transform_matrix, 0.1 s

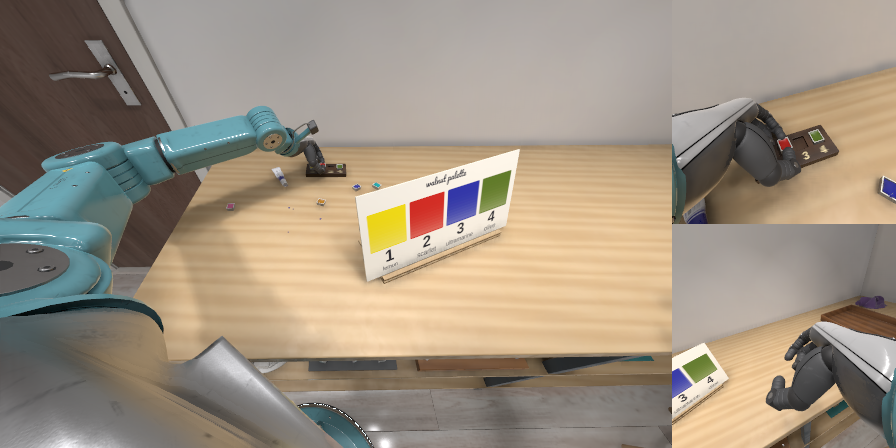R 583 -364 1046, 11 73 -68, 99 -15 0, 18, tips 16 24 107, 17 70 108, 6 44 74. L 647 384 810, 28 -46 -84, -79 -61 8, 7, tips 19 -30 107, 18 -61 107, 7 -43 68. Base. Head 34 49. Camera 206 43 1198, 54 37 -75, 56 -83 0
right matrix: 0.105 0.988 0.112 0.583 0.670 -0.154 0.726 -0.364 0.735 -0.001 -0.678 1.046; gripper: 0.018; thumb: 0.016 0.024 0.107; index: 0.017 0.070 0.108; middle: 0.006 0.044 0.074
left matrix: 0.552 -0.787 0.275 0.647 -0.641 -0.612 -0.464 0.384 0.534 0.080 -0.842 0.810; gripper: 0.007; thumb: 0.019 -0.030 0.107; index: 0.018 -0.061 0.107; middle: 0.007 -0.043 0.068
base: 0.000 0.000 0.000
head: 0.595 0.855

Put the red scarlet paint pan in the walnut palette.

right matrix: 0.105 0.988 0.112 0.583 0.670 -0.153 0.726 -0.364 0.735 -0.001 -0.678 1.046; thumb: 0.017 0.023 0.106; middle: 0.006 0.044 0.075
left matrix: 0.506 -0.792 0.341 0.647 -0.618 -0.609 -0.497 0.385 0.602 0.041 -0.798 0.808; gripper: 0.005; thumb: 0.019 -0.031 0.106; index: 0.019 -0.058 0.106; middle: 0.006 -0.043 0.068
